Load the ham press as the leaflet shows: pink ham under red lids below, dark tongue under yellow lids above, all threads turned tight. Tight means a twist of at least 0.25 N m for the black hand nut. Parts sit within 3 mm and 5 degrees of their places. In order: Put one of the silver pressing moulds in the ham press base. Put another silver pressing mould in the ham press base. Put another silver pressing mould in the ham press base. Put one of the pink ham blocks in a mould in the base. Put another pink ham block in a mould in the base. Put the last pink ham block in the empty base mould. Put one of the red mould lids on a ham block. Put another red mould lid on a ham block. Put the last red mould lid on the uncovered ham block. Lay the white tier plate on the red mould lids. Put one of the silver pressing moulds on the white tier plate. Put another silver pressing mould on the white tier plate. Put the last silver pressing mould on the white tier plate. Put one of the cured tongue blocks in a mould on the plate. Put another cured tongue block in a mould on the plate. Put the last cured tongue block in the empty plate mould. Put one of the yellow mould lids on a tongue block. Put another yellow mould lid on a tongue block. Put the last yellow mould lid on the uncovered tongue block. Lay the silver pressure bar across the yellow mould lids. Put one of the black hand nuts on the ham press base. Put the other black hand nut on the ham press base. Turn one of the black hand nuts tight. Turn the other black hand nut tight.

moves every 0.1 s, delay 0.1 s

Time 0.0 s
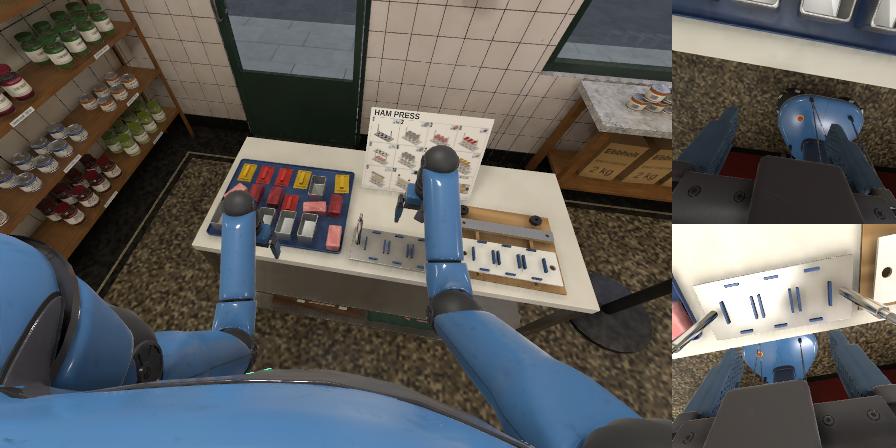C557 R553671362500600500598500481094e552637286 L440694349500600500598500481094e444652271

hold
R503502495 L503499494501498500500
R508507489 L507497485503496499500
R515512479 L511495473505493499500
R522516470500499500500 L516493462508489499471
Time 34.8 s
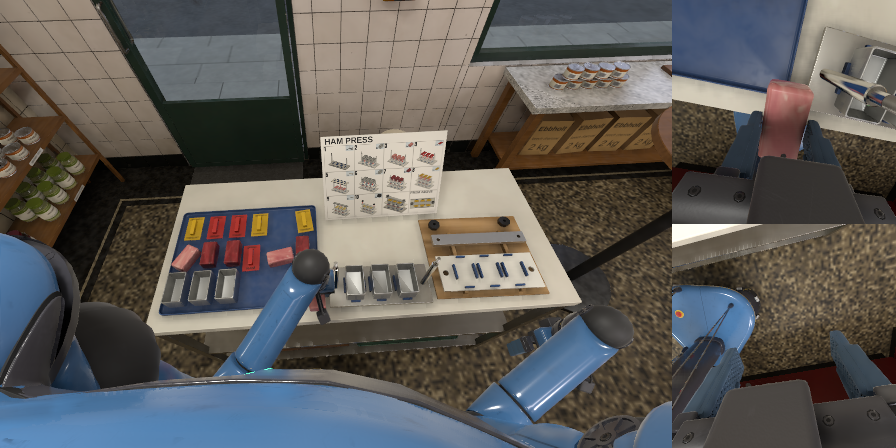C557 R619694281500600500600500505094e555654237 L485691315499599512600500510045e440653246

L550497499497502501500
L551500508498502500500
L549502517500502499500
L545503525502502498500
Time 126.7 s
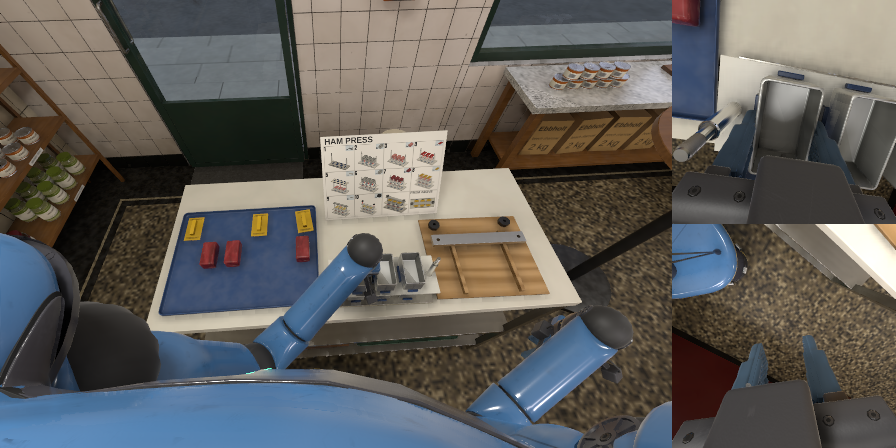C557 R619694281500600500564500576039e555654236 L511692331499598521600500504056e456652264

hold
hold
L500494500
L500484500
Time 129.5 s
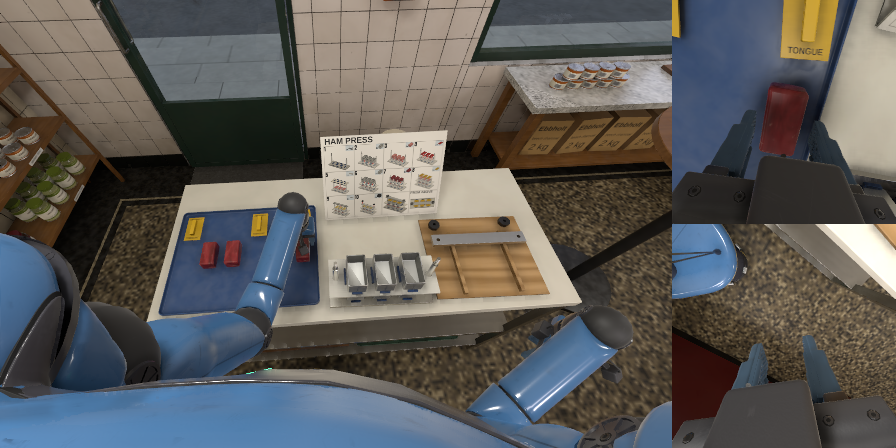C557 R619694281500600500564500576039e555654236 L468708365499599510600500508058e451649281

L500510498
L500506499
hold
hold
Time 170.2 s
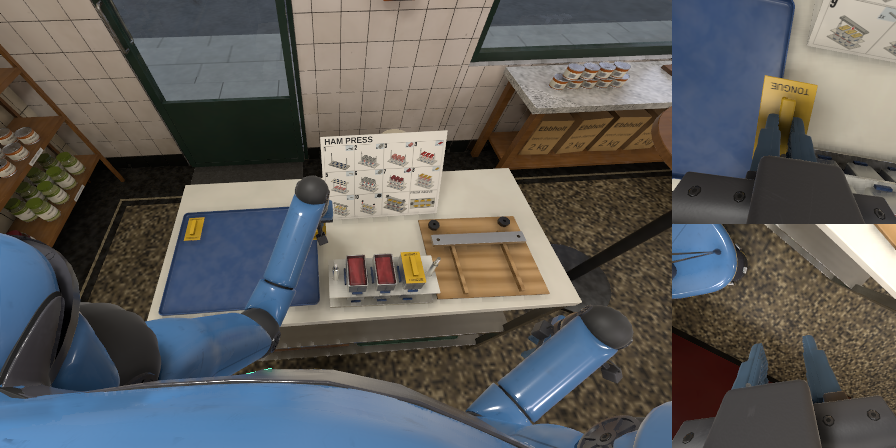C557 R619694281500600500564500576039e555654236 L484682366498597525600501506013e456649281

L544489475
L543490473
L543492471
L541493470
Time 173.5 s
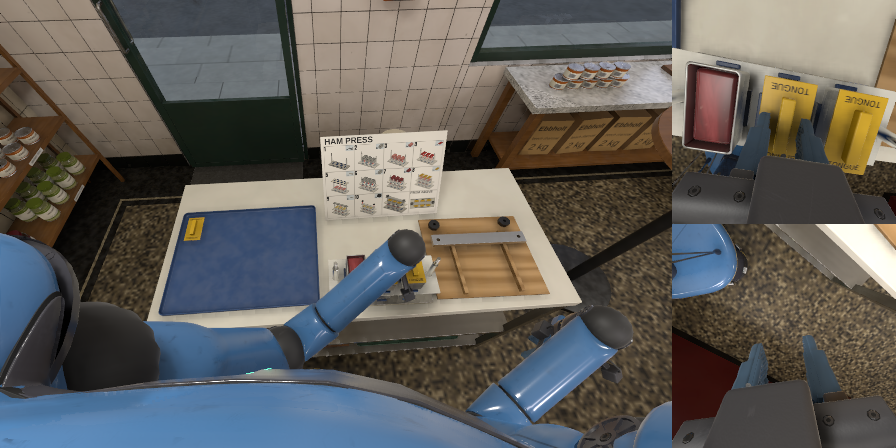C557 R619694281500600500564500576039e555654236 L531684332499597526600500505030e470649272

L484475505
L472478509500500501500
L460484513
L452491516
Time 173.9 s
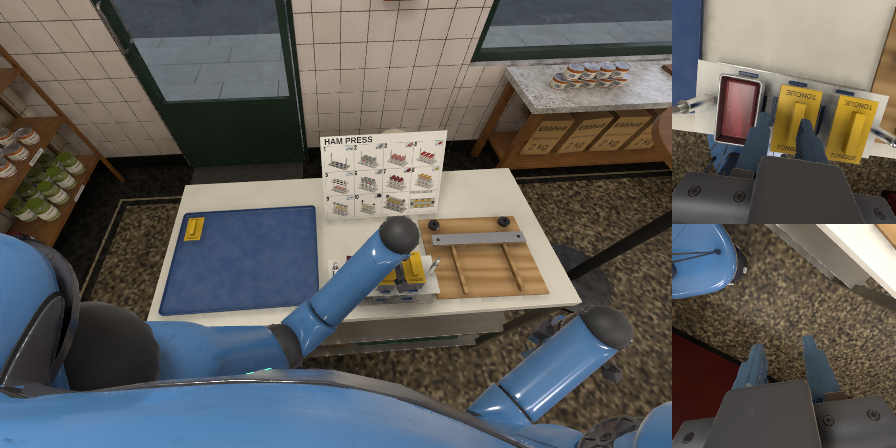C557 R618694281500600500564500576039e555654236 L524673335499597526600500505030e468649273

L449497516501500501500
L449502516501499501500
L450505516
L451508516
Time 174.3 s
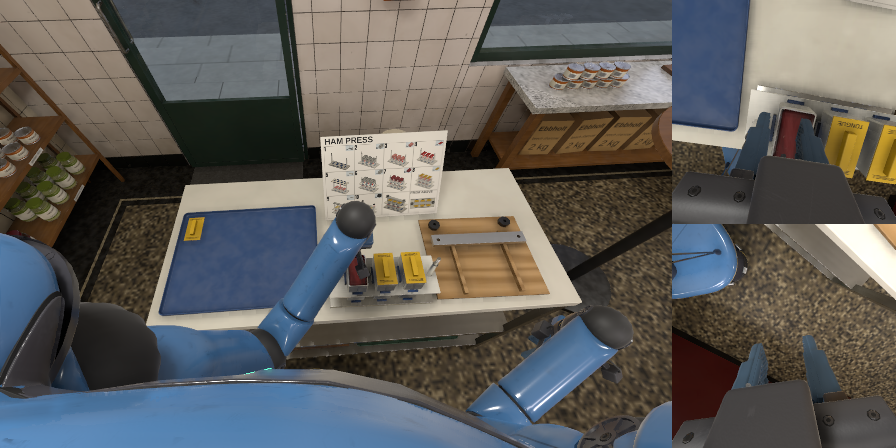C557 R619694281500600500564500576039e555654236 L505671341499596526600500505030e459651270

L451510515501500501500
L451512515
L451514515502499500500
L451515515
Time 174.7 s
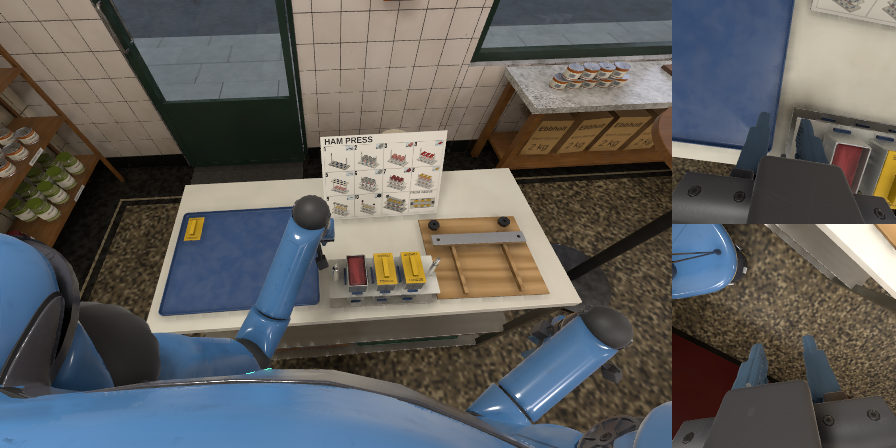C557 R619694281500600500564500576039e555654236 L483675348498596527600501505030e451653267

L451515515
L452515515502500501500
L452516515
L452515515502499500500
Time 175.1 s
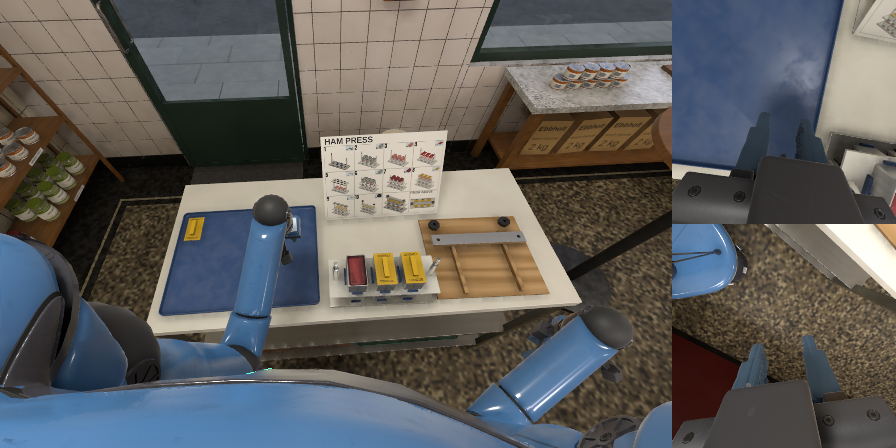C557 R619694281500600500564500576039e555654236 L458682356498596529600500506030e447653264

L451514515503499500500
L451514516
L451514516502500501500
L451513516503500501500
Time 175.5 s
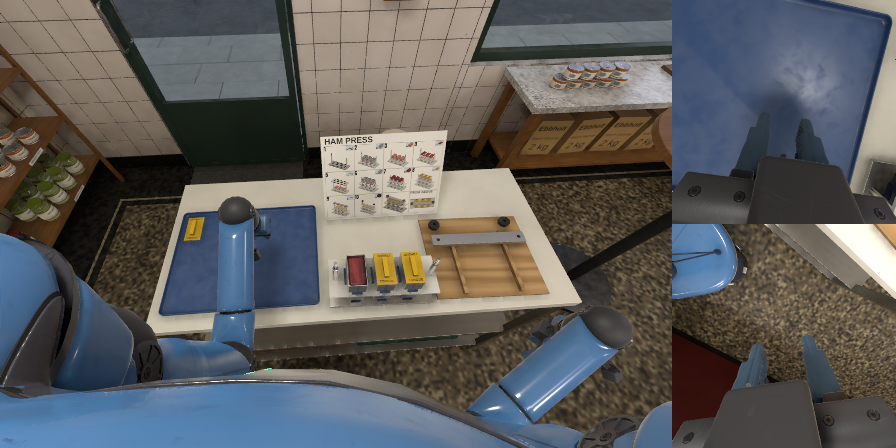C557 R619694281500600500564500576039e555654236 L439688361499595531600499506030e444653266

L451513516
L451513515502499500500
L451513516502499500500
L451513516502499501500
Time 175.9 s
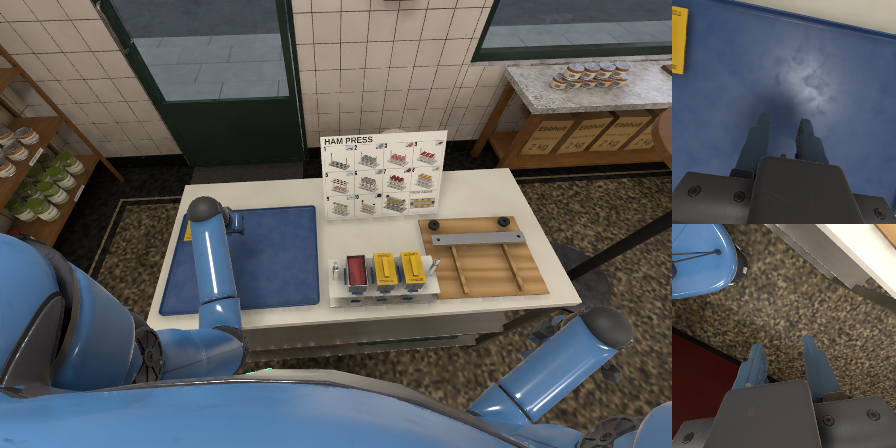C557 R619694281500600500564500576039e555654236 L417694368498594534600499506030e439651273

L451514516
L451515515501500501500
L452515516
L453515515
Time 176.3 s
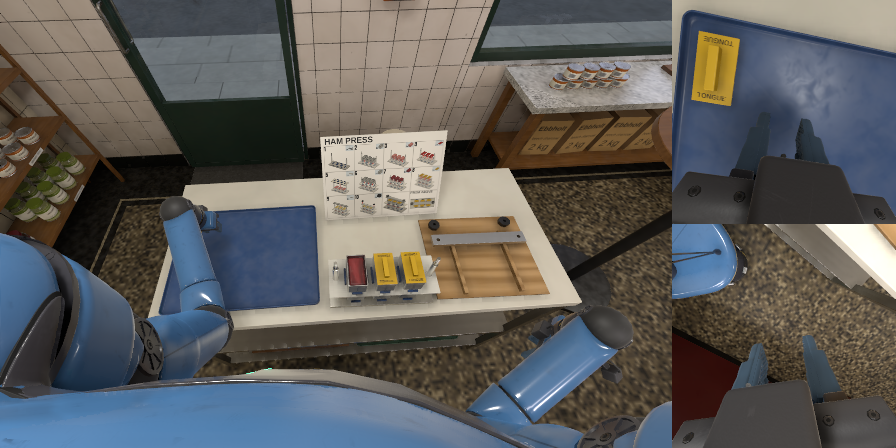C557 R619694281500600500564500576039e555654236 L393702376498593537600500507030e430648283

L455516515
L462514512
L473509509
L485505505
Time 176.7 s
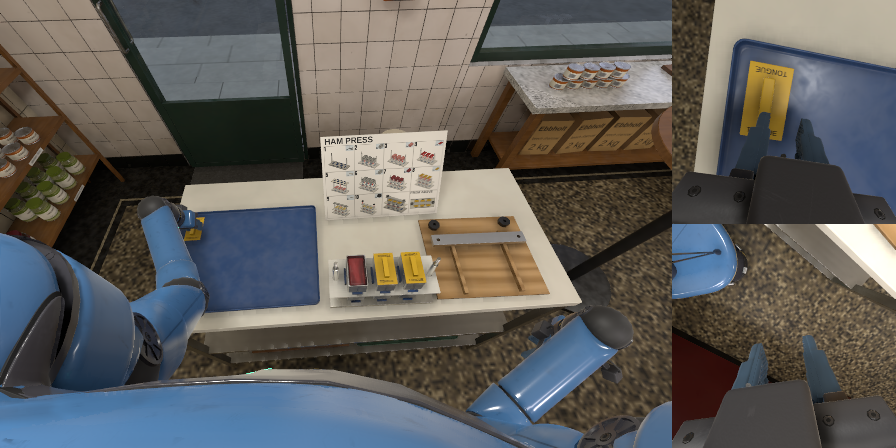C557 R619694281500600500564500576039e555654236 L373709382498593537600500507030e418639295

L495501502
hold
hold
hold
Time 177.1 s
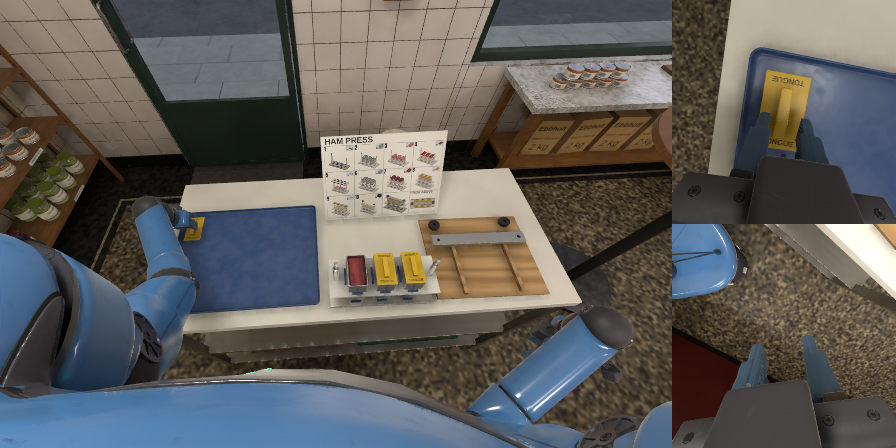C557 R619694281500600500564500576039e555654236 L369710383497593537600500507030e415636298

L499507504
L498513506501500500500
L499513506
L500511505
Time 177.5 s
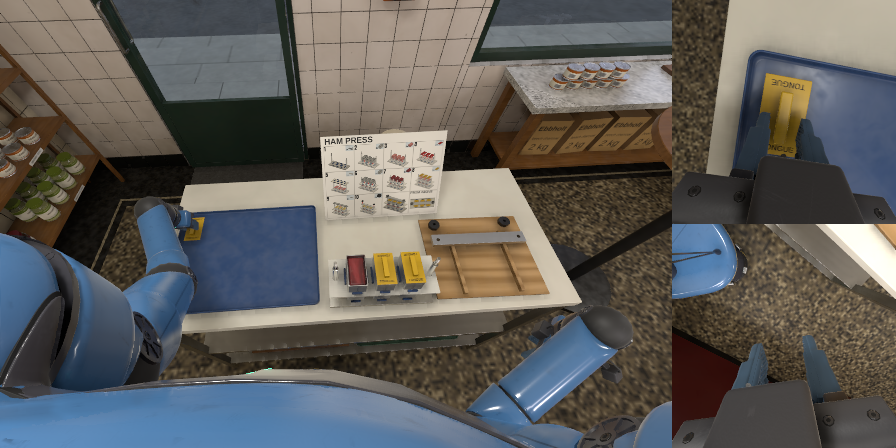C557 R619694281500600500564500576039e555654236 L369713384497593537600500507030e414635300

L500506503
hold
hold
L500500499500500500476
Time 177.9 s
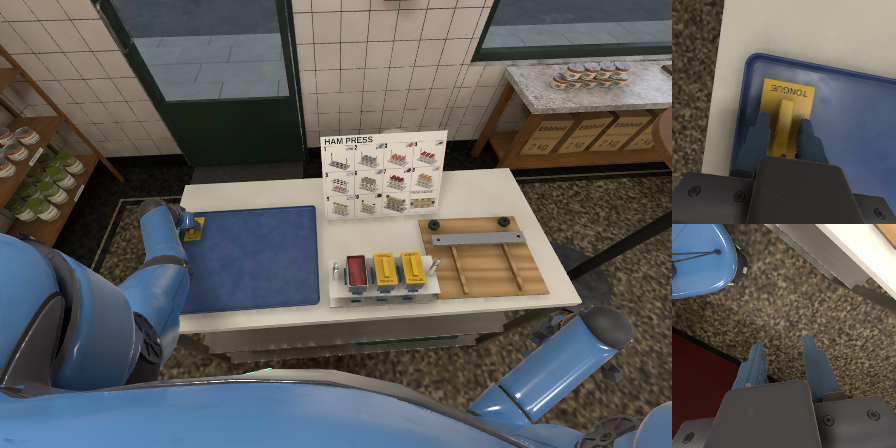C557 R619694281500600500564500576039e555654236 L369716386497593538600500507030e412632302

hold
hold
hold
hold
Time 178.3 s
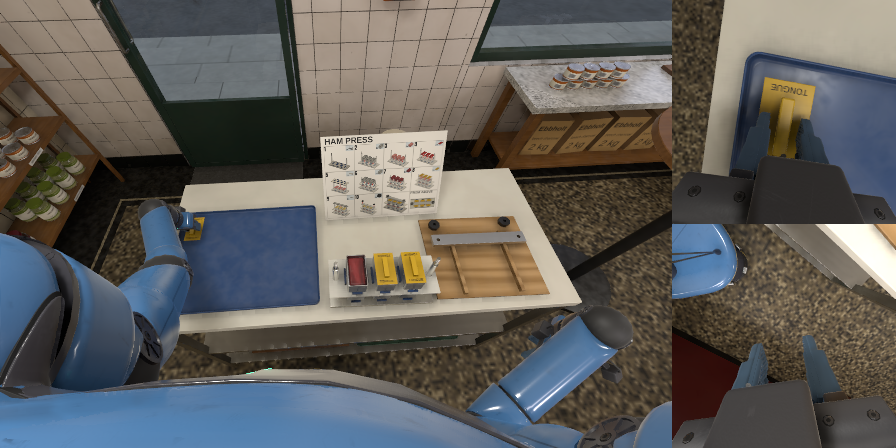C557 R619694281500600500564500576039e555654236 L369716386497593538600500507025e412632302

hold
hold
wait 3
L502489500
L505477500
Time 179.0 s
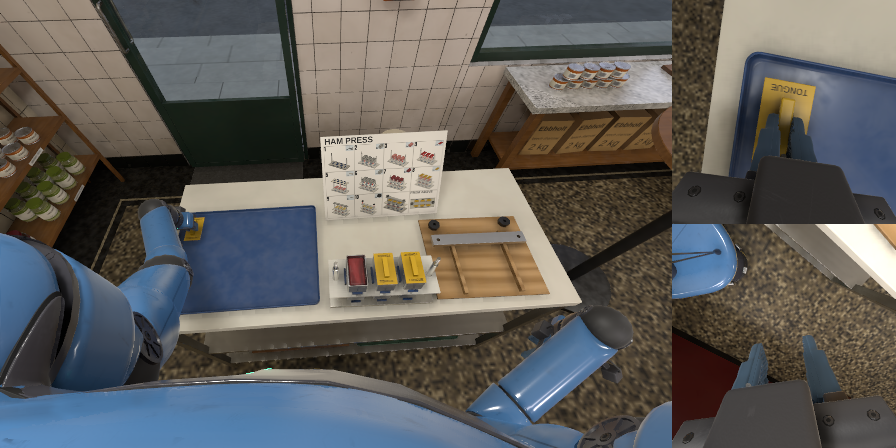C557 R619694281500600500564500576039e555654236 L369716386497593538600500507013e412632302

L516468498
L528464496
L538466494
L545470494
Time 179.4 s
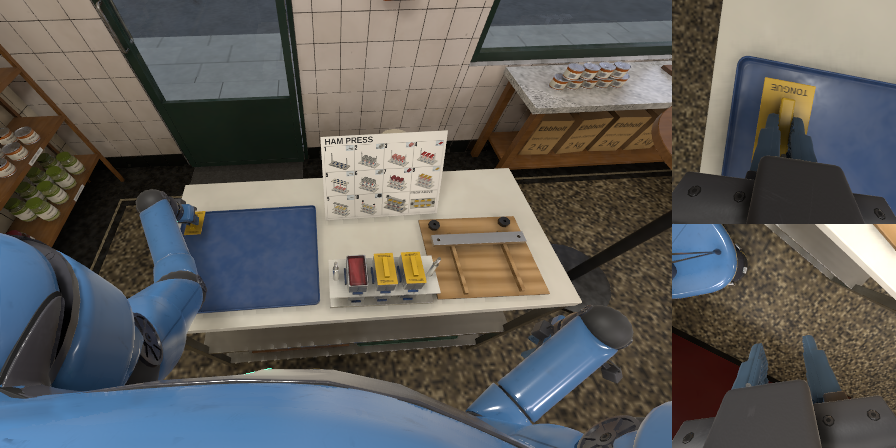C557 R619694281500600500564500576039e555654236 L376703385497593538600500507013e420639295

L548475494
L550479494
L551482493
L551483493
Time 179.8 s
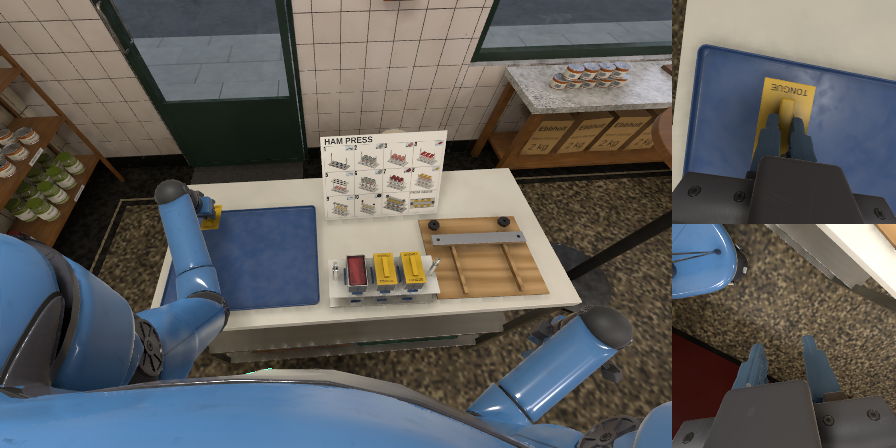C557 R619694281500600500564500576039e555654236 L396691382497593538600501507013e431646287

L552485492
L553487492500501499500
L553488491
L553489491
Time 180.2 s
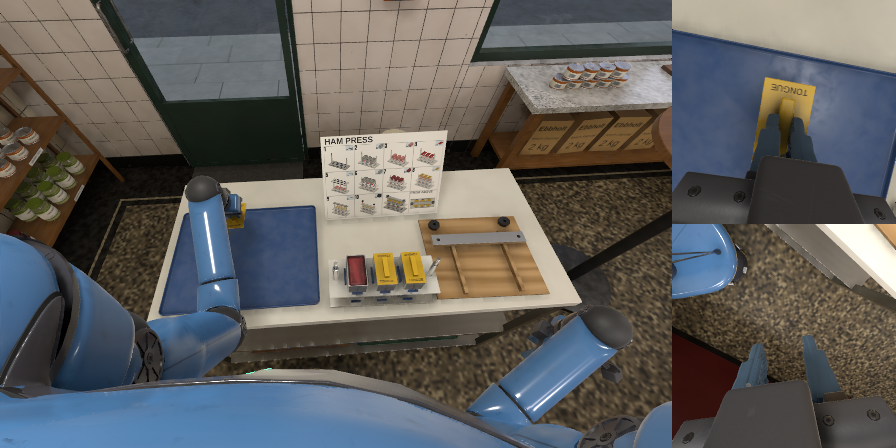C557 R619694281500600500564500576039e555654236 L417685379497593538600500507013e439649281

L553491491
L553491491500501500500
L552491490
L552490490
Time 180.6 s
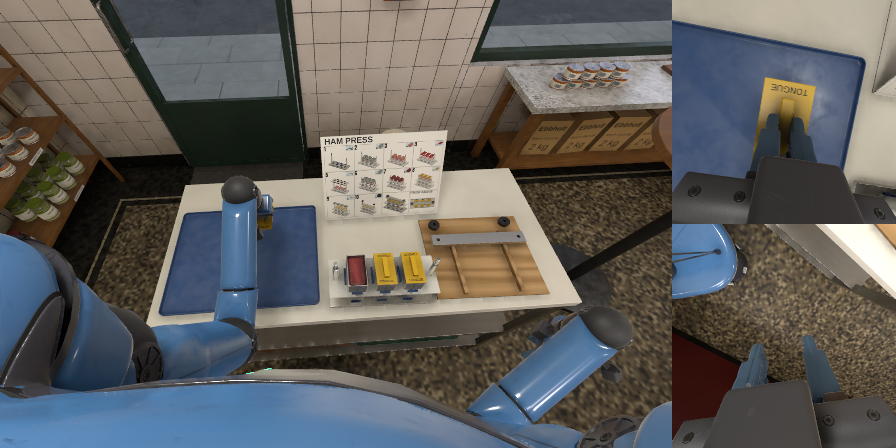C557 R619694281500600500564500576039e555654236 L443680374497592538600500506013e445651276

L552490489501501499500
L552491488
L552492487
L552492486
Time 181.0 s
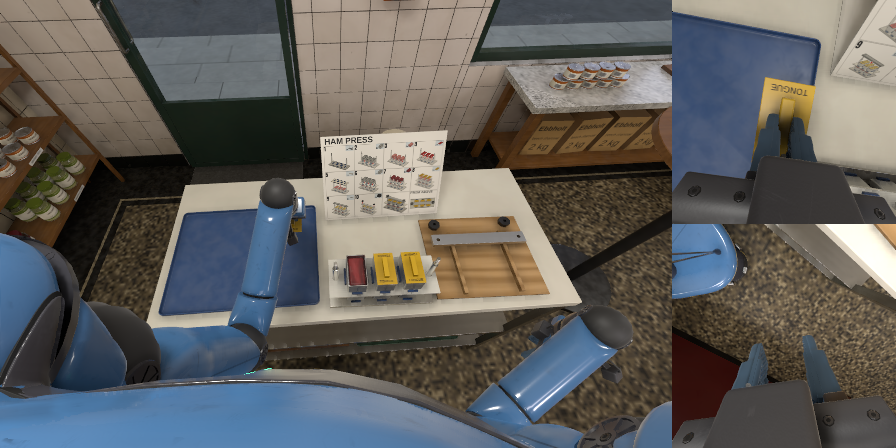C557 R619694281500600500564500576039e555654236 L467676369498592539600500505013e450651274

L552493485
L551494483
L549496479499501499500
L546499473
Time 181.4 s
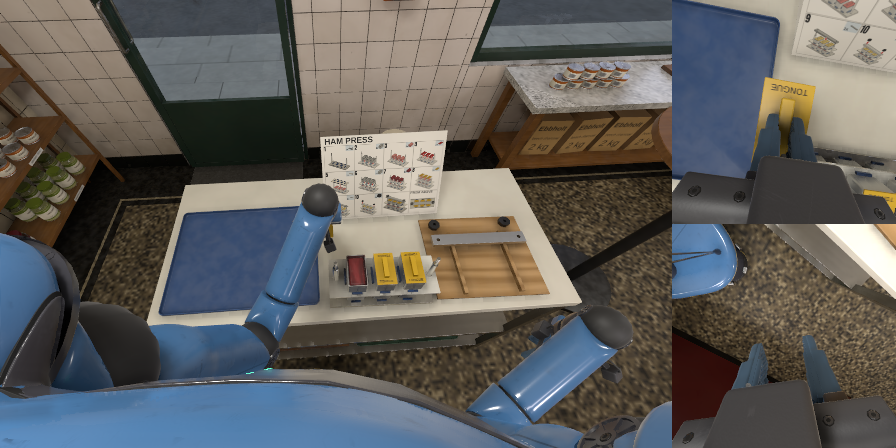C557 R619694281500600500564500576039e555654236 L490673362498592539600500505013e457651274

L540504466
L533509460499500500500
L523512458
L514514460
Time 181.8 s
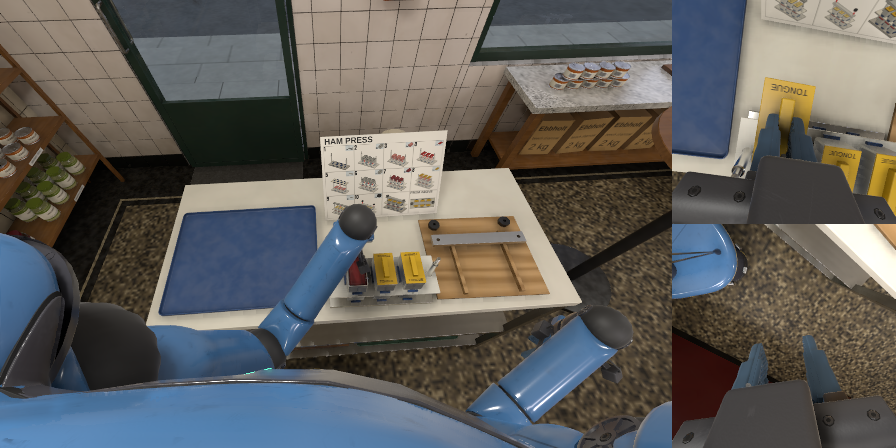C557 R619694281500600500564500576039e555654236 L508675347498593538600500505013e460651270

L506512469
L502508480
L501505488
L500503494
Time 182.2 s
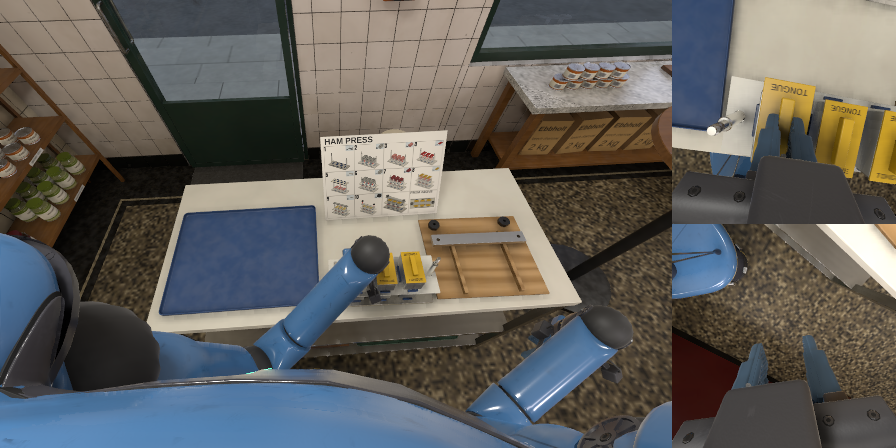C557 R619694281500600500564500576039e555654236 L512680334498593538600500505013e456653263

L500501497
L500500499
hold
hold
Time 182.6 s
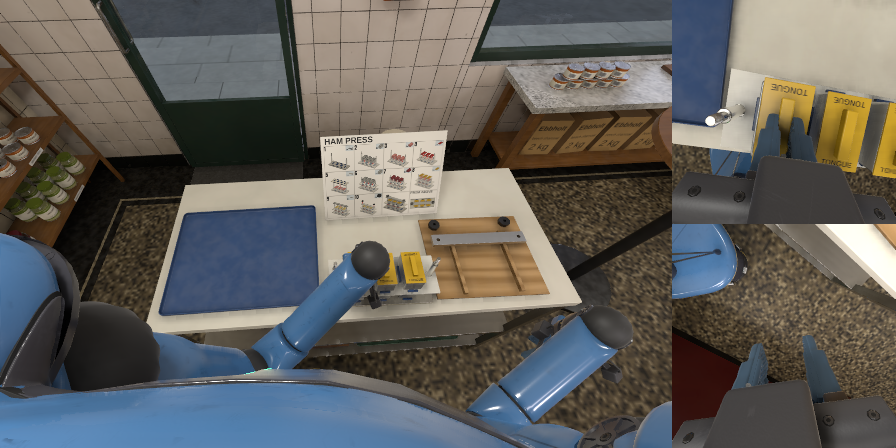C557 R619694281500600500564500576039e555654236 L512680332499593537600500505013e455653262

L498503499
L496507499
L497509500
L500507500
L500504500
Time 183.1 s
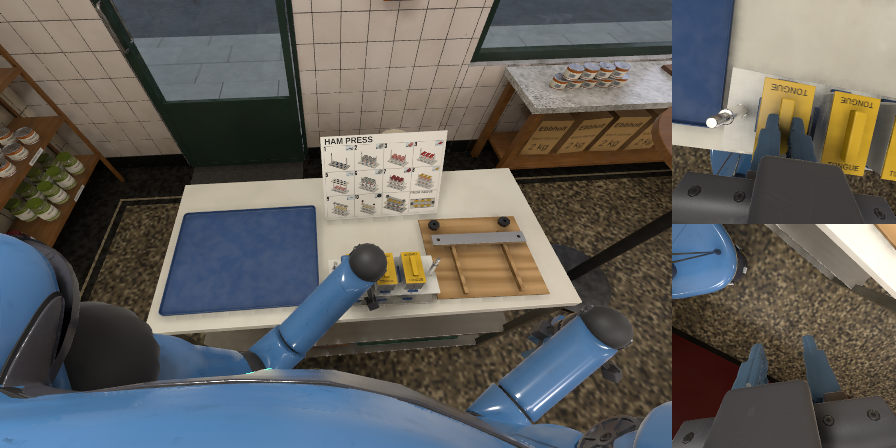C557 R619694281500600500564500576039e555654236 L511683331498593537600500505013e454653261

hold
hold
L500500500500500500517
hold
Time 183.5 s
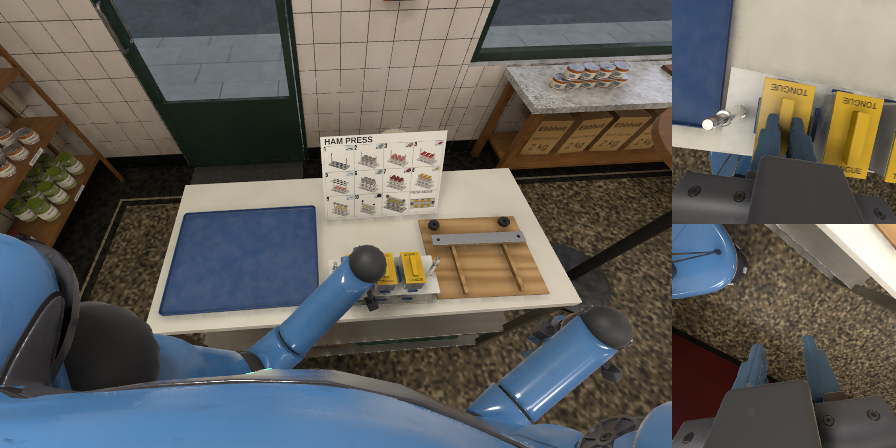C557 R619694281500600500564500576039e555654236 L511684332498593538600500505013e453653260

hold
hold
R499499502500499500500 L500498499
R496499511501497502500 L500489499
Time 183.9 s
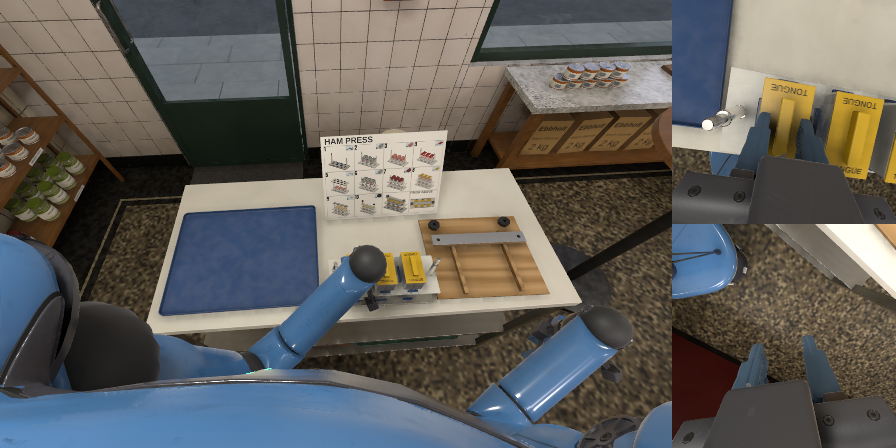C557 R619694281500600500564500577039e555654236 L511684332498593538600500505030e453653260

R491500522501495504500 L499479499
R486500535502493505500 L494470498
R482499545503490506514 L487465495500500499500
R479498550504489507500 L476469491499500498500
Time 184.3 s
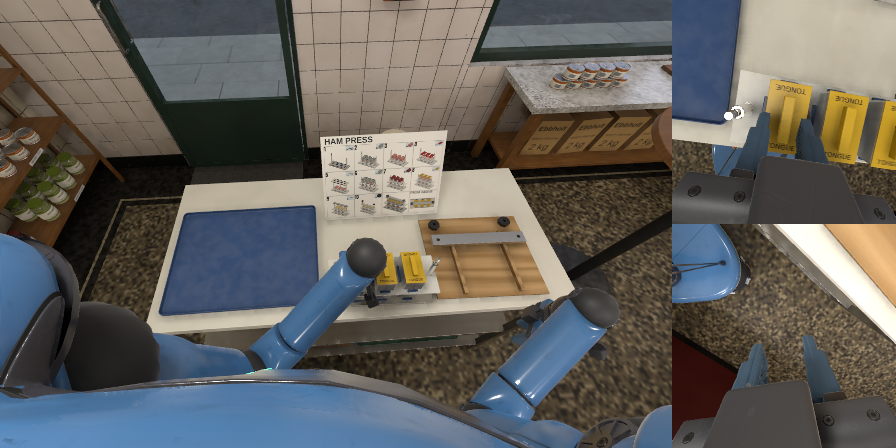C557 R614694293494600502557502582039e558653239 L509673331499593538600499504030e454653262

R478498552505488508500 L465478487499500498500
R478498553505488508500 L457488486498500499500
R478498552505488508500 L451497487497500499500
R479498550505488508500 L448503490497500500500
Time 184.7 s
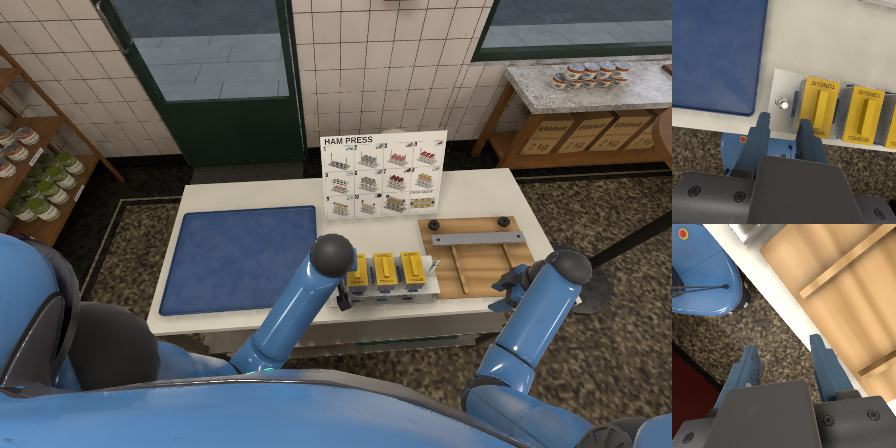C557 R604693316482598506541502591053e565651250 L493665325502593536600496504030e448654256

R481498546504489508500 L448507493496500501500
R485498536503491506500 L449511495495500502500
R491499524503494504500 L449513496495499502500
R496499512 L449514496495499502500
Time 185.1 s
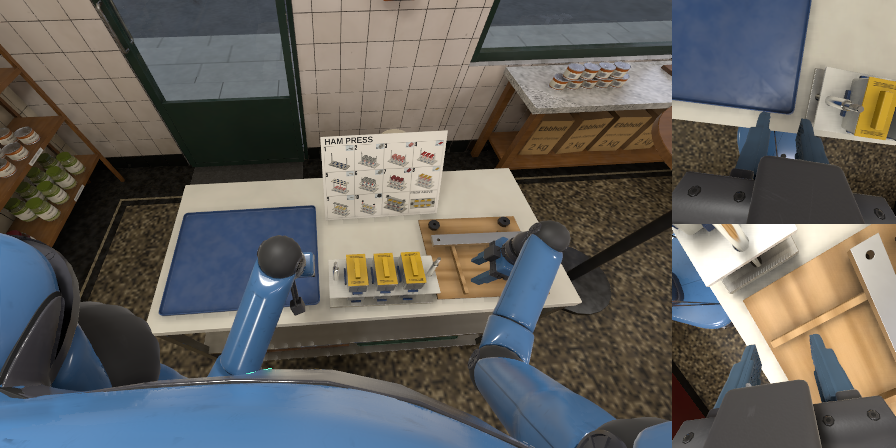C557 R597693334471595507526501597053e570647262 L470669322501596529600497504030e440653244

L449514496494500502500
L449514496494500502500
L449515496494500501500
L449515496494500501500
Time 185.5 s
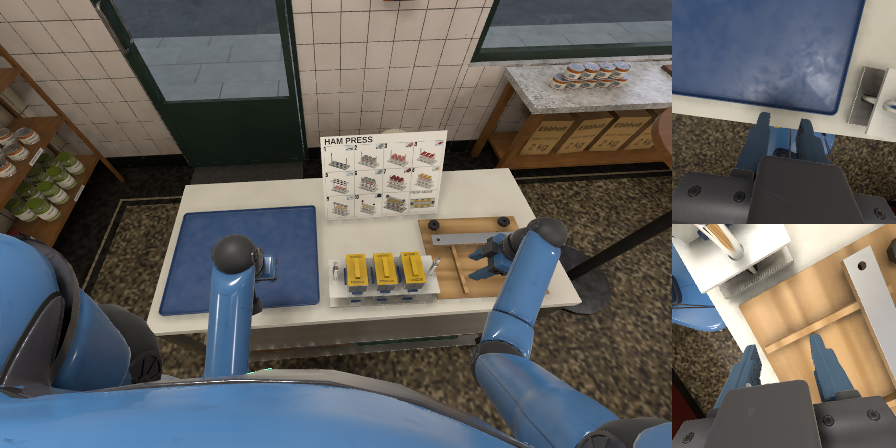C557 R596692336470595508525500597053e571646265 L448675321500598521600499504030e444652237

L449515497494499501500
L449515496494499501500
L449515495494500501500
L448514495495500501500
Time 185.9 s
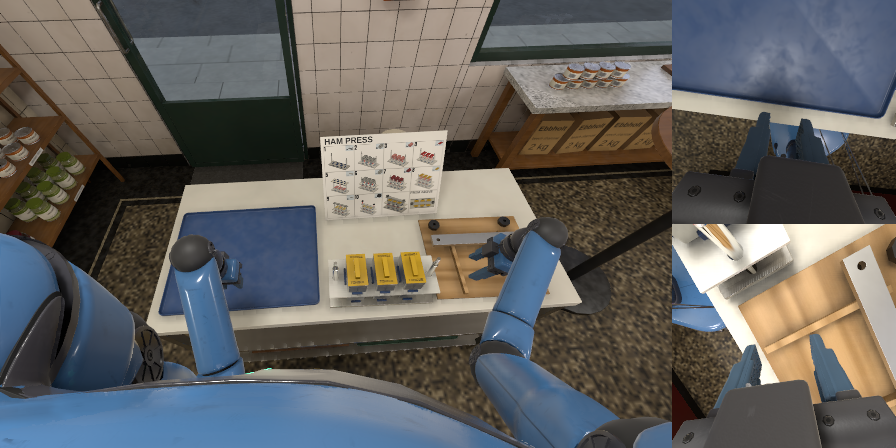C557 R596693336470595508525500597053e571646264 L425681319501599512600499504030e450653240

L449514495495500501500
L449515495494500501500
L449515496495500501500
L451515497496500501500
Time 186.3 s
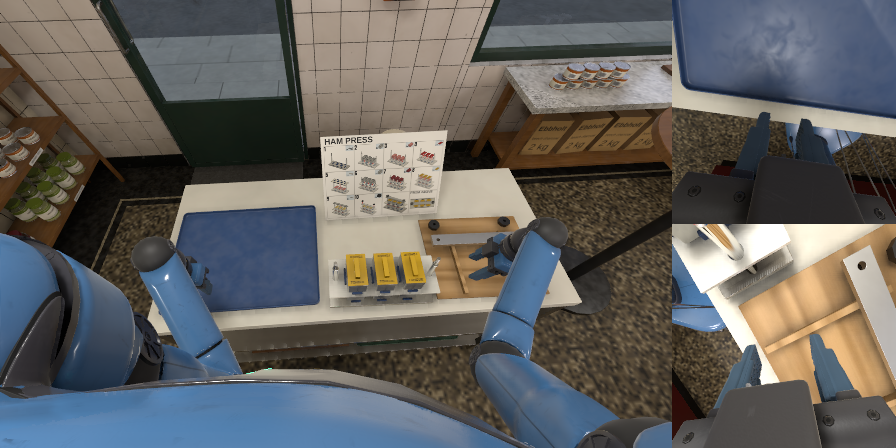C557 R596693336470595508525500597053e571646264 L403688317501600504600499504030e448654251

L455513497496500501500
L465510497
L477507498
L489503499
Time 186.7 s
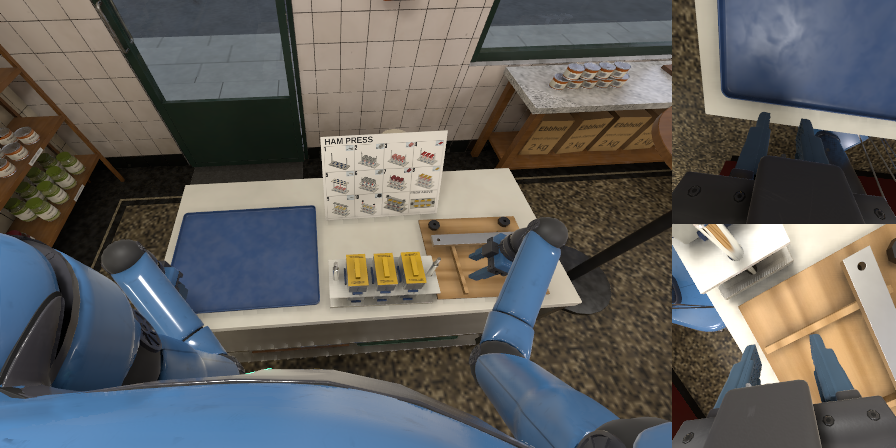C557 R596693336470595508525500597053e571646264 L386693315501600500600499504030e441653259

hold
hold
R500500500 L500500500
hold
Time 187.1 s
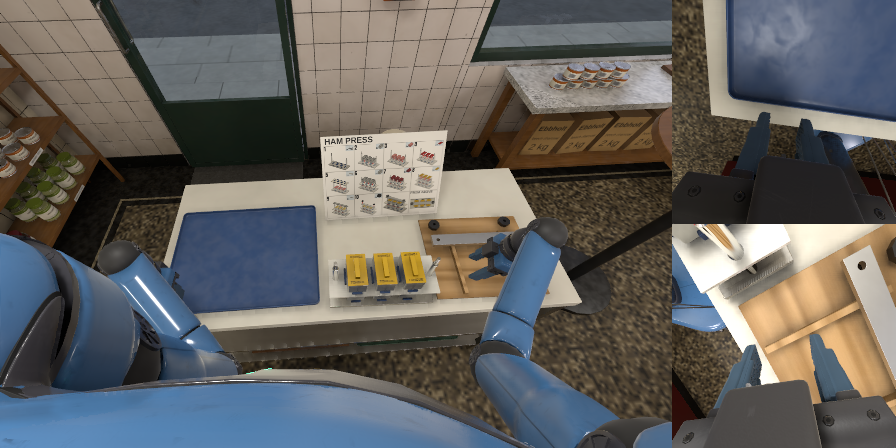C557 R596693336470595508525500597053e571646264 L384693315500600500600500504030e439653260

B501494504
B502483512
B503472520
B505462526
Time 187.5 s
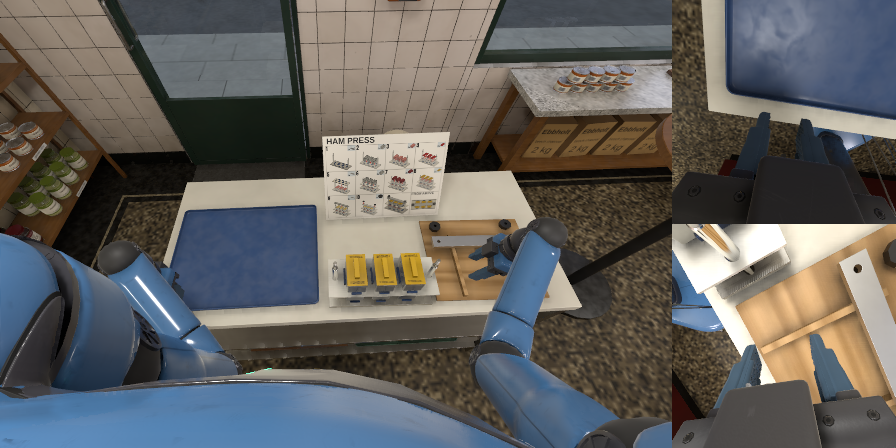C557 R597692336470595508525500597053e573646264 L385694315500600500600500504030e441653260

B507454531
B508447536
B508444539
B508443540
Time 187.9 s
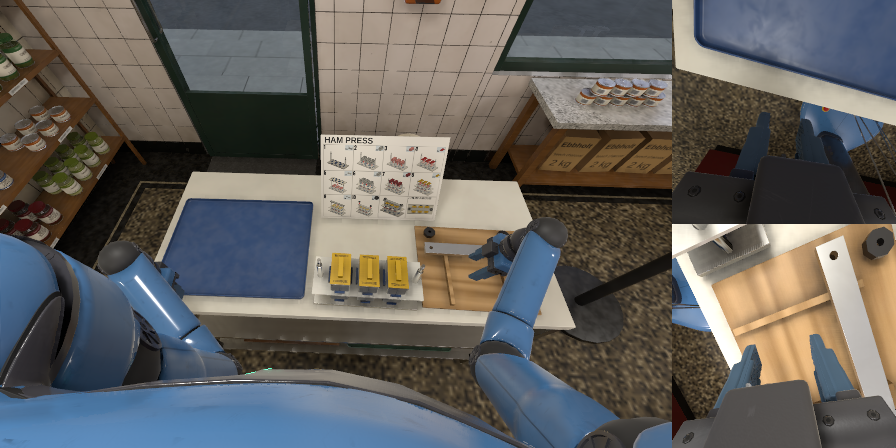C557 R596693336470595508525500597053e568646264 L384693315500600500600500504030e436653262

B509445539
B508449537
B507454533
B505462527
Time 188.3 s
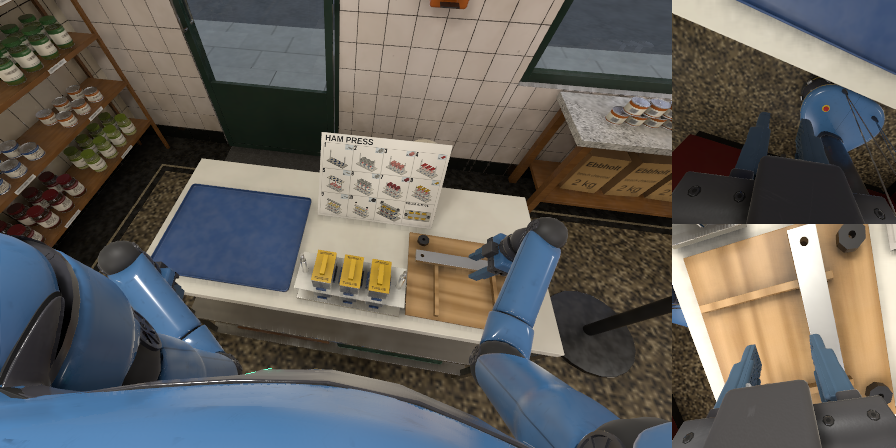C557 R596693336470595508525500597053e568646264 L384693315500600500600500504030e437653261

B504472520
B502483512
hold
hold
